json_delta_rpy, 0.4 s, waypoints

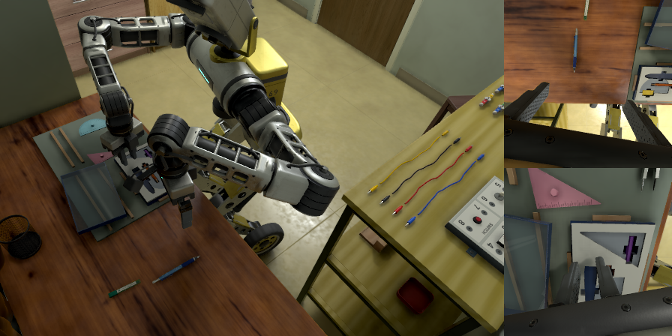R 370 30 734, 0 1 -100, -90 -44 -1, 24. L 325 345 904, 0 0 -100, 0 -100 0, 110. Base. Camera 444 792 1586, -36 -53 -77, -88 46 9

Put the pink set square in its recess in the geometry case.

{"right": {"position": {"x": 60.8, "y": -75.3, "z": -7.8}, "rotation": {"roll": -0.2, "pitch": 0.2, "yaw": 18.5}}, "left": {"position": {"x": 0.0, "y": 0.0, "z": 0.1}}}
